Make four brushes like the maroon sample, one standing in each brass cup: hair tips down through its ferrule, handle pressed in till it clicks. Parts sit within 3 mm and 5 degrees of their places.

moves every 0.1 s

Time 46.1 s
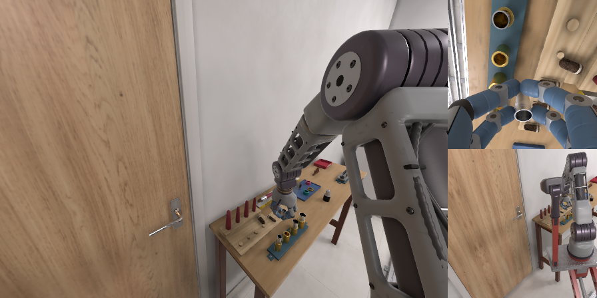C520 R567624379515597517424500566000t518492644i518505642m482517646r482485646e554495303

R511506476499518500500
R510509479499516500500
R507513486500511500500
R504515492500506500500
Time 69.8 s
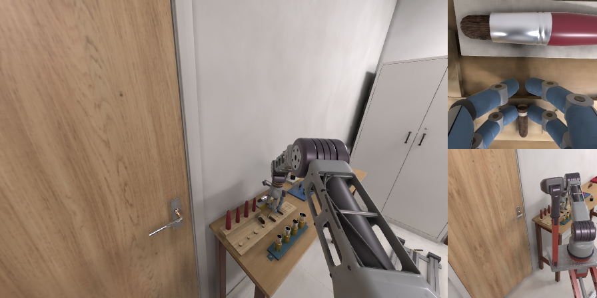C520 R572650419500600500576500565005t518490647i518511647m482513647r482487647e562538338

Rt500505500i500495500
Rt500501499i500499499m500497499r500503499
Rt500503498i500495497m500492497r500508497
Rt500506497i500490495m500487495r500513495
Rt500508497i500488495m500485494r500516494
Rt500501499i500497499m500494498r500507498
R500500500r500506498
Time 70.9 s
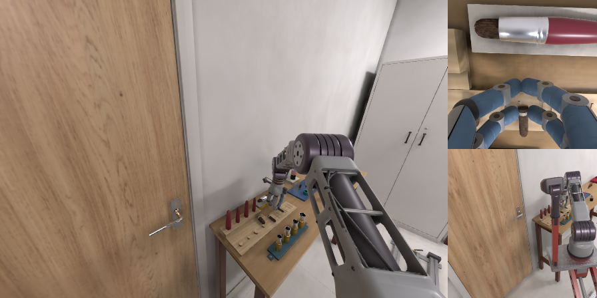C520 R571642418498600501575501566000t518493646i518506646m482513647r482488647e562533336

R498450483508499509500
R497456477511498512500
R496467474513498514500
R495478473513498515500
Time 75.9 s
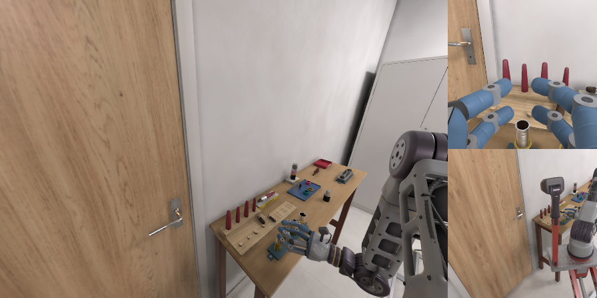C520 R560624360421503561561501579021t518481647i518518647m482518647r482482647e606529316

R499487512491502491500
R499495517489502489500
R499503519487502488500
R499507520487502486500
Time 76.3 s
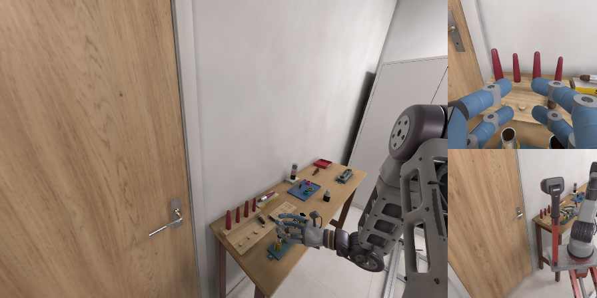C520 R559624367425526561564503577021t518481647i518518647m482518647r482482647e597516311

R499508521486503486500
R499508521486503486500
R499508521486503486500
R499508520486502486500
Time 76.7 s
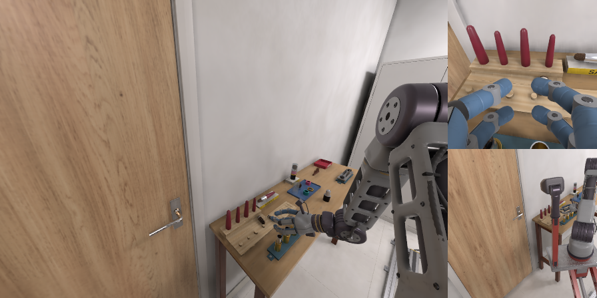C520 R559628376435552555567505574021t518481647i518518647m482518647r482482647e586508310

R498508521486502486500
R498508521487503486500
R498509521487503486500
R499509521486503486500
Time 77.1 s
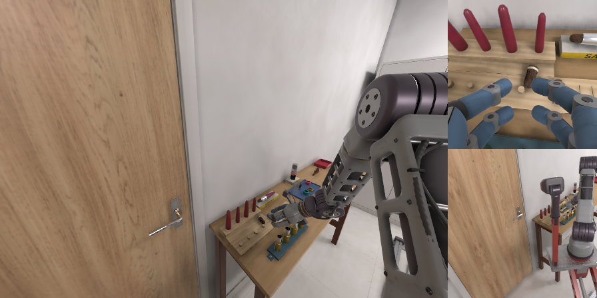C520 R559633384450574545571506570021t518481647i518518647m482518647r482482647e576505310

R499508521486502486500
R498508521486502486500
R498509521486503486500
R498509521487503486500
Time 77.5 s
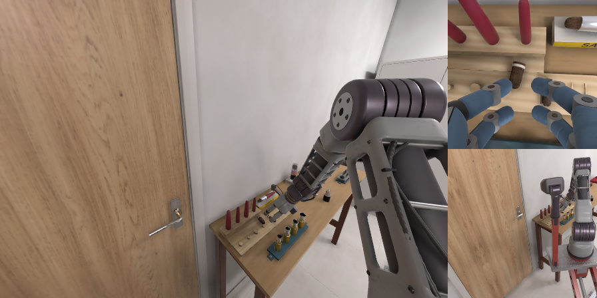C520 R559636393467590530574505567021t518481647i518518647m482518647r482482647e567506315

R498509522487503486500
R499510522486503486500
R499510521486503486500
R499510520487503486500
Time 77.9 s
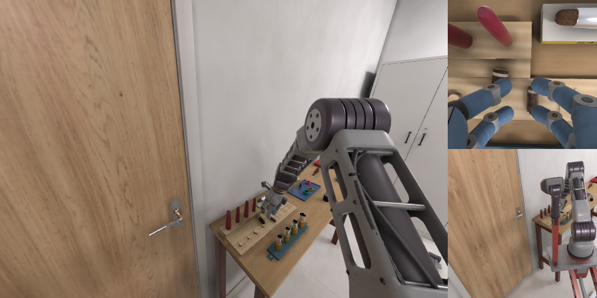C520 R558641402487598512577502564021t518481647i518518647m482518647r482482647e560514323

R499509519488503487500
R500508515490502490500
R500505510493501493500
hold
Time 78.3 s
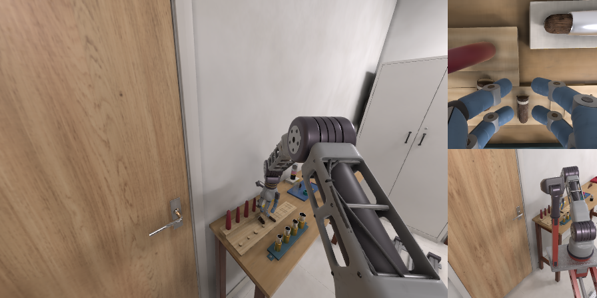C520 R558643407500600500579500562021t518481647i518518647m482518647r482482647e555524331

hold
hold
R500500500
R500501500
R500506500
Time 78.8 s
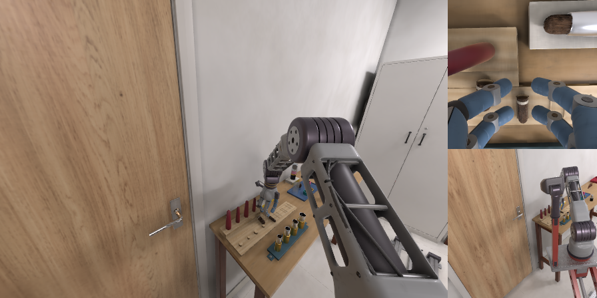C520 R558643407500600500579500562021t518481647i518518647m482518647r482482647e555524331

R500513499t500502500i500498500m500498500r500502500
R500516499t500505500i500495500m500495500r500505500
R500514500t500505500r500505500
R500509500t500505500i500495500m500495500r500505500
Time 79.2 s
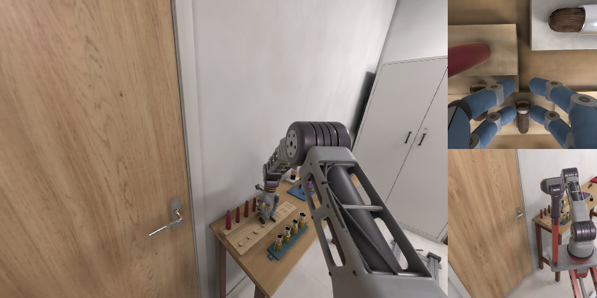C520 R558649407500600500579500562013t518485647i518515647m482515647r482485647e555527333

Rt500505500i500495500m500498500r500502500
Rt500505500i500495500m500500499r500501500
Rt500505500i500495500m500500499
Rt500505500i500495500
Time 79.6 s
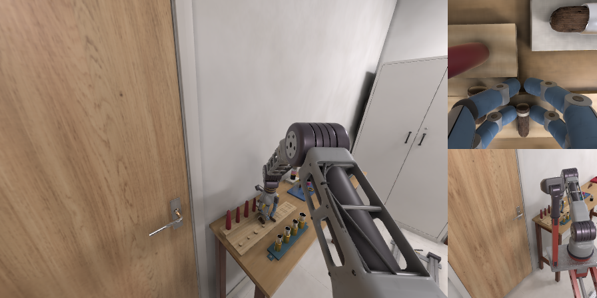C520 R558650407500600500579500562002t518491647i518509647m482515646r482485647e555527333

Rt500505500i500495500
Rt500502499i500496498m500495499r500506498
Rt500505497i500491495m500490497r500511496
Rt500508495i500488493m500486495r500515494
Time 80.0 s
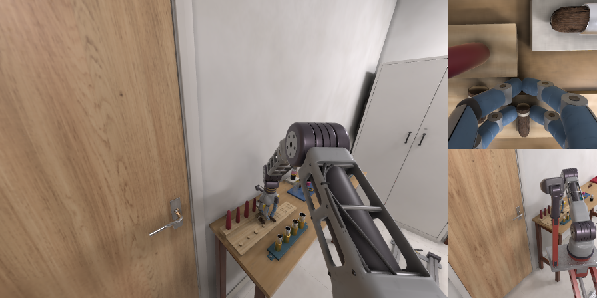C520 R558650407500600500579500562000t518494647i518506646m482515646r482487647e555527333

R500499500
R500493500
R500483500501500500500
R501468498502500502500t500507497
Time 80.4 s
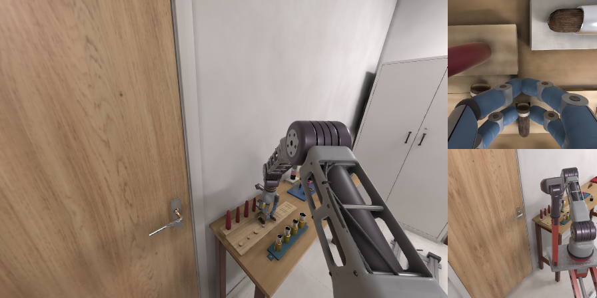C520 R558647407500600500579500562000t518494646i518506645m482514646r482487646e555525332

R502457494504500504500
R505454489508499508500
R506459486511498511500
R507468484513498513500t500501499i500498499m500496498r500504498
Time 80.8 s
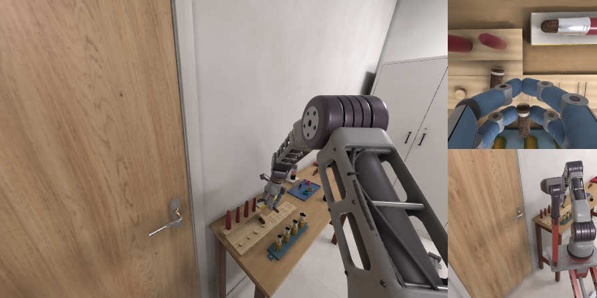C520 R560629403489599511578501563000t518494646i518506645m482514646r482487646e559511320

R506478483513497514500t500500499i500499499
R507485482513497513500
R506489483513498513500
R506492483513498514500
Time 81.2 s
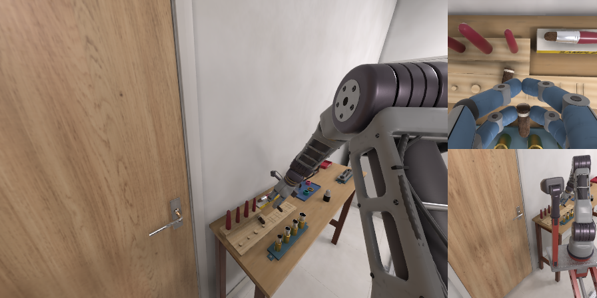C520 R562621396470591529575504566000t518493646i518506645m482515646r482487646e565501309

R507495484513497514500m500495499
R507495484513497513500t500502500i500497499
R506496484513497513500
R506497484514497513500
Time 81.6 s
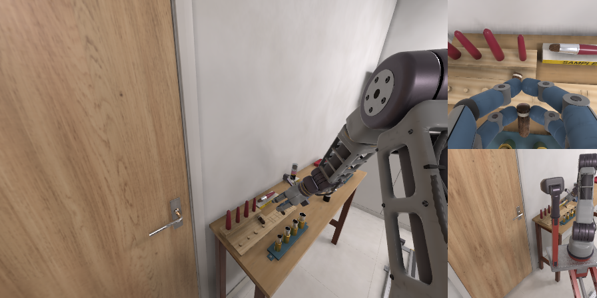C520 R564618390453577543572505570000t518493646i518506645m482515646r482487646e573499304

R506497484514498514500t500502499
R507497484514498514500
R507497484514497513500
R506497484513497513500
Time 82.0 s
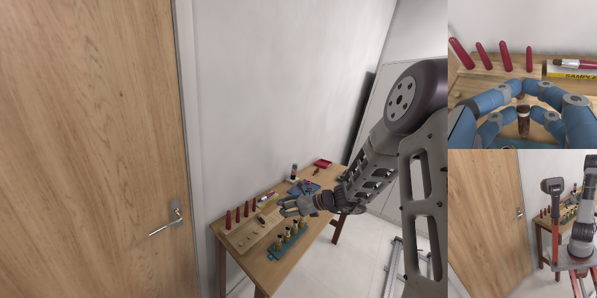C520 R566617383438556555568504573000t518493646i518506645m482515646r482487646e582501303

R506497484513497513500
R506497484513498514500
R506498484514498514500
R506498484514497513500
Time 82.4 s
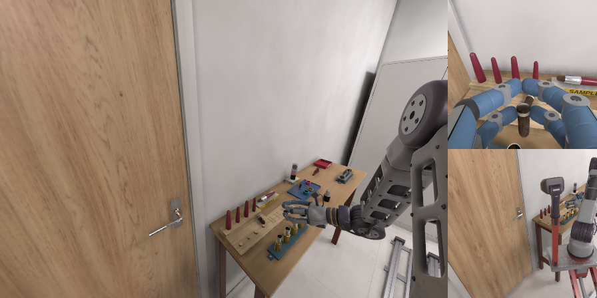C520 R569615376428532561565503576000t518493646i518506645m482515646r482487646e593508306

R506498485513497513500
R505500486512498513500
R505504487511498511500
R503510491508498508500
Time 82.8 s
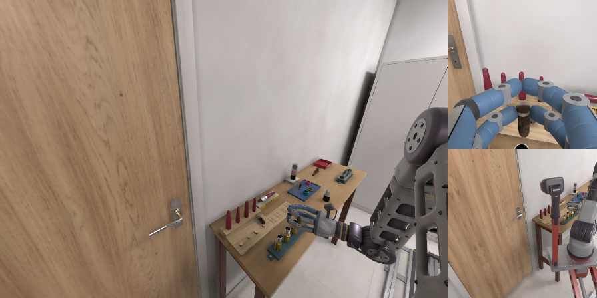C520 R571614370422508562563500578000t518493646i518506645m482515646r482487646e603519309

R501513496504499504500
R500510499
hold
hold
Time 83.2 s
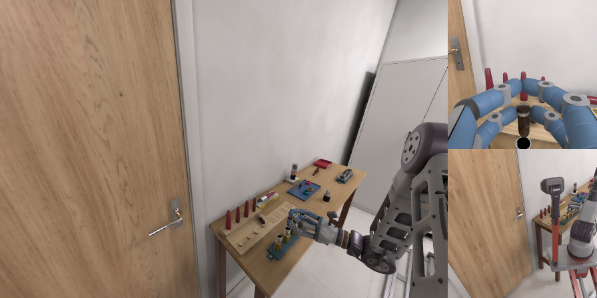C520 R571617369421502562562500579000t518493646i518506645m482515646r482487646e606524311

hold
R499502500
R499505500
R499507499500500501500
R500506499
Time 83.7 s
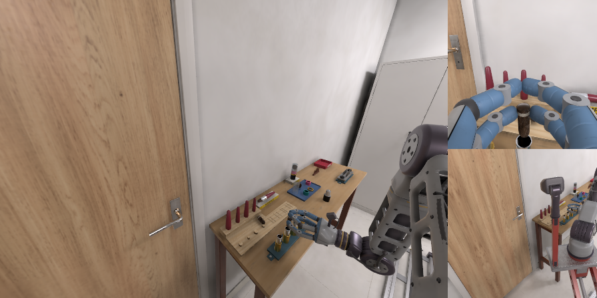C520 R571619369421502562562500579000t518493646i518506645m482515646r482487646e607526312

R500507500
R500508500
R499511500
R500512500
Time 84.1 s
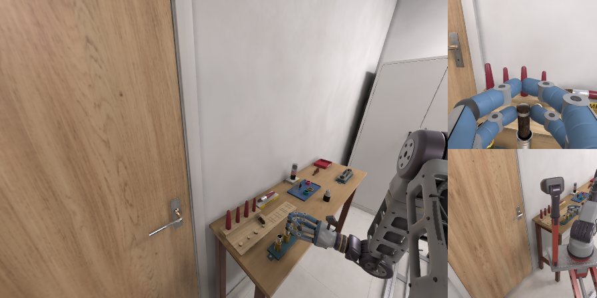C520 R571623369421502562562500579000t518493646i518506645m482515646r482487646e608529314

R500514500
R500514500
R500509500
hold
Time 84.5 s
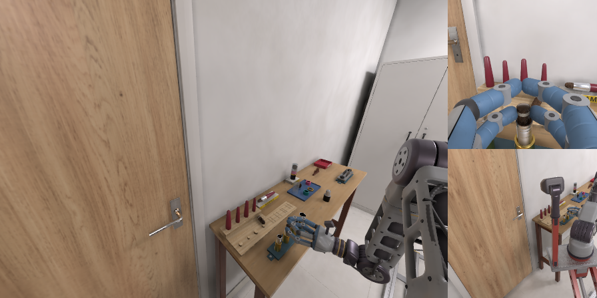C520 R571628369421502562562500579000t518493646i518506645m482515646r482487646e609534316

hold
hold
R500501500
Rt500498500i500501500m500498499r500502499
Rt500492501i500508501m500502500r500497500
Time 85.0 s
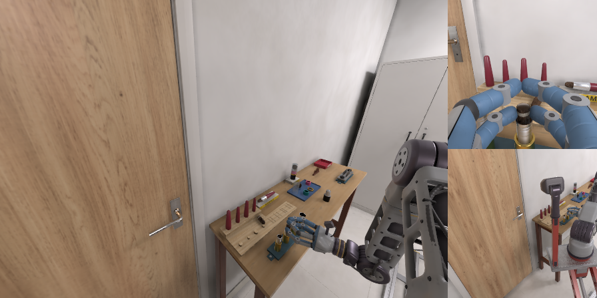C520 R571628369421502562562500579000t518492646i518507646m482515646r482486646e609534316

Rt500488500i500513501m500505500r500494500
Rt500489500i500512501r500494500
R500499500t500494500
R499492501499499500500
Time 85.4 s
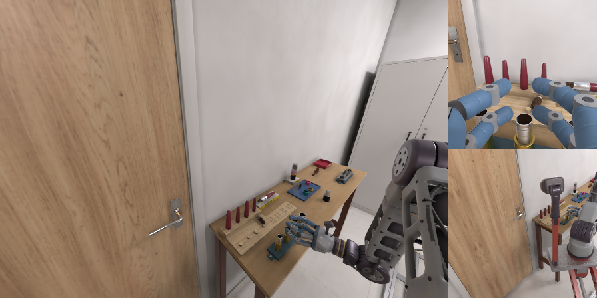C520 R571628369421502562562500579023t518480646i518519647m482520647r482480646e609534316

R499485502497499499500t500498500i500502500m500502500r500498500
R497484505494497497500t500499500m500501500
R494488508490495495500
R492496512486494492500
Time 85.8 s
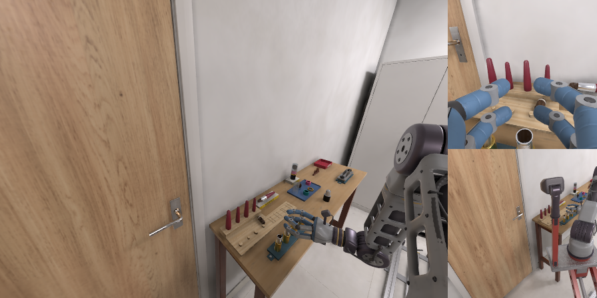C520 R569622371419513557558506582026t518479646i518521647m482521647r482479646e605525313

R491502513484494491500
R490506514483495490500
R490507514483497489500
R490507514484499489500
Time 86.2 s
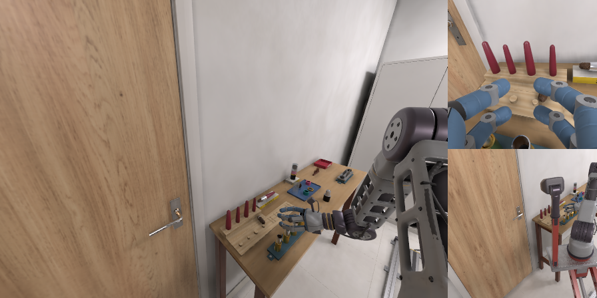C520 R565626377419537545554518582026t518479646i518521647m482521647r482479646e596518313

R489508515484500488500
R489508515485501487500
R488508515486502487500
R488508515486504486500
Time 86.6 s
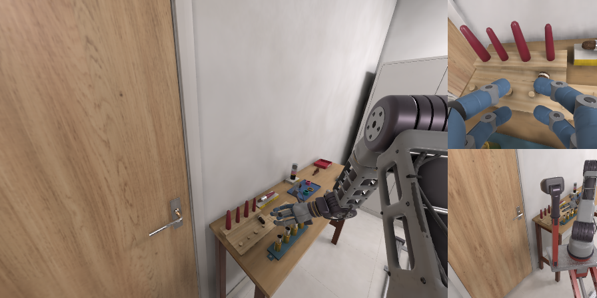C520 R560630383429560536560525576026t518479646i518521647m482521647r482479646e585512314

R487509516487505486500
R487509516488507485500
R487511516489509485500
R486510517492510485500
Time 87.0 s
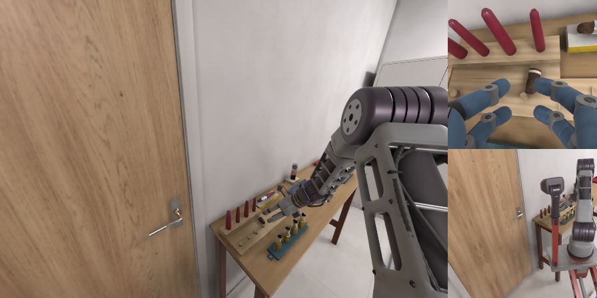C520 R555635390447579531573523565026t518479646i518521647m482521647r482479646e574509316

R485511517493511485500
R485511516495513486500
R486511516497513487500
R489508513499510490500
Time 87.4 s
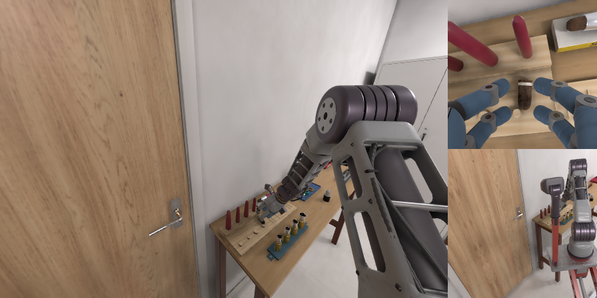C520 R550639397469589533586511550026t518479646i518521647m482521647r482479646e562508318

R492506509500507494500
R496503504501504497500
R499501501
hold
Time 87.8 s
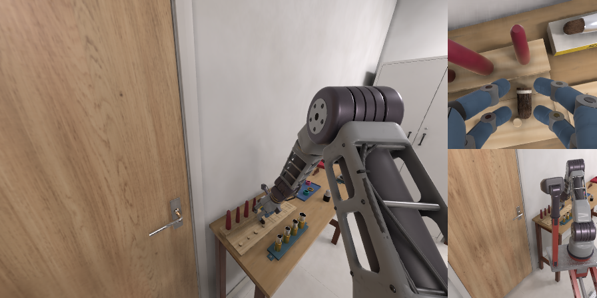C520 R549640398475590535589507546026t518479646i518521647m482521647r482479646e559509319

hold
R500504500
R500509499499500500500
R501513499
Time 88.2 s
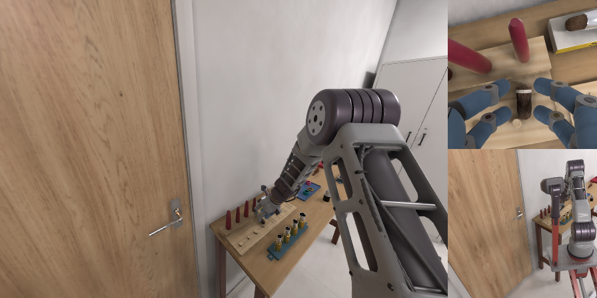C520 R549643398475590534589507546026t518479646i518521647m482521647r482479646e559510320

R501513499t500501500i500498500m500498500r500501500
R500513500t500504500i500495500m500495500r500504500
R500510500i500495500
R500505500t500504500i500495500m500495500r500504500
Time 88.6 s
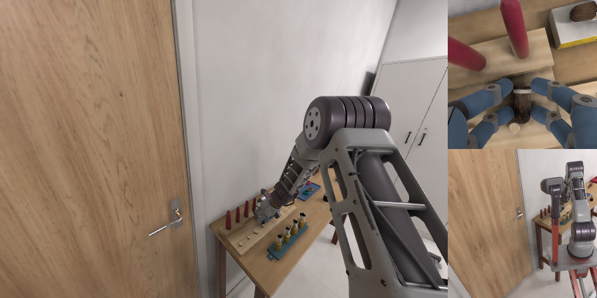C520 R549647398475590534589507546018t518483646i518517647m482517646r482482646e559513322

Rt500504500i500495500m500495500r500504500
Rt500504500i500495500m500501500r500499500
Rt500504500i500495500m500501500r500499500
Rt500504501i500495500
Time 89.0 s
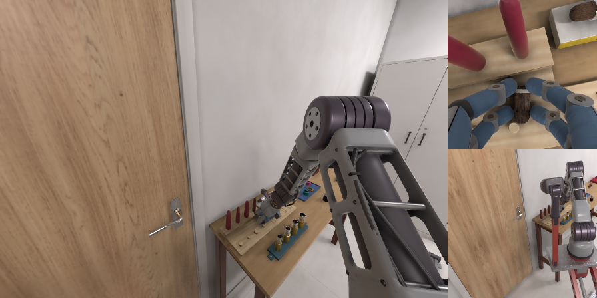C520 R549647398475590534589507546008t518488646i518511647m482517647r482481647e559513323

Rt500504500i500495500
Rt500505500i500494500
Rt500506500i500499500
Rt500503499i500495498m500495499r500505499
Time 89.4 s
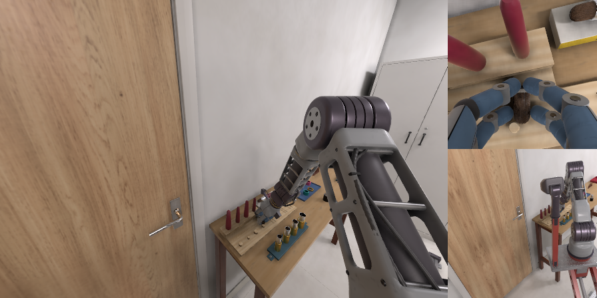C520 R549647398475590534589507546002t518491648i518509648m482517647r482481647e559513323

R500502500t500505497i500490495m500491497r500509497
Ri500490495
R500501500m500492497r500508497
R501498500500499500500t500507497i500489495m500491497r500509497
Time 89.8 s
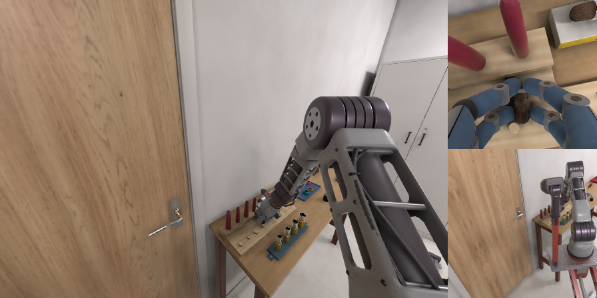C520 R549647398475590534589507546001t519491646i518508647m482515646r482483646e559513323

R505495500500498500500i500488494m500490496r500510496
R515496502500495500500t500507497i500489495m500488495r500512495
R525498504500492500500t500504498i500494497m500492497r500508497
R531500504500490500500t500501499i500497499m500496498r500504499
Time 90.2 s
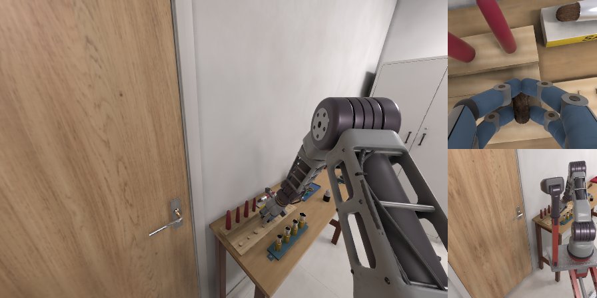C520 R556646399472590532584507553000t519493646i518505645m482515646r482483646e563513322

R530500504500490500500t500502499m500495498r500505498
R521502503500493500500t500503499i500495498m500493498r500507498
R511505502500496500500
R504505501t500499500i500499499m500496499r500504499
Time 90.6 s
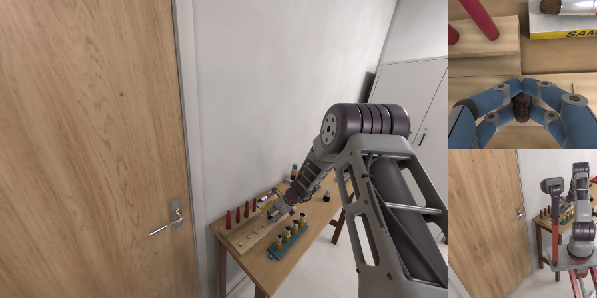C520 R564646400468590530579507561000t519493645i518505645m482515646r482483646e570516323

R501505500t500491501i500509501m500502500r500499500
Rt499486501i500516501m500507500r500495500
Rt499487501i500516501m500507500r500495500
Rm500507501r500496501
